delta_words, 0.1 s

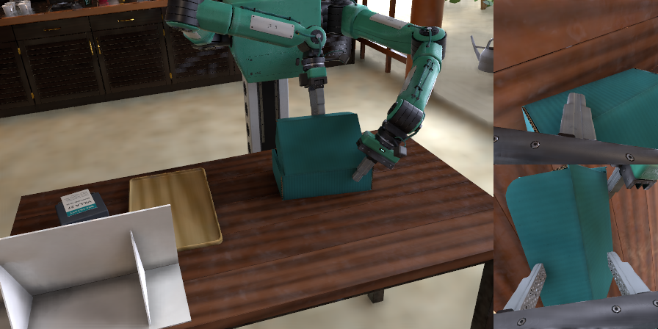R 173 546 1307, 4 91 -41, 9 -41 -91, 80. L 263 687 1152, -57 82 -2, -81 -56 13, 0. Base. Camera 749, -3 48 88, 100 7 0

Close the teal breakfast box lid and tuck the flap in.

R down 18 near 4 tipnear 2 close 1 L left 1 down 1 away 2 tipaway 0 B500500500
